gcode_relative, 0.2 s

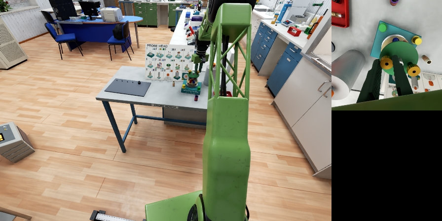R 905 -272 158, 0 0 -100, -12 99 0, 23. Base. Camera 21 176 679, 71 -16 -69, -22 -97 0

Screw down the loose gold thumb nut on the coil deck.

G91 G1 X0.0 Y0.0 Z0.0 A0.0 B0.0 C-0.2 S33.4
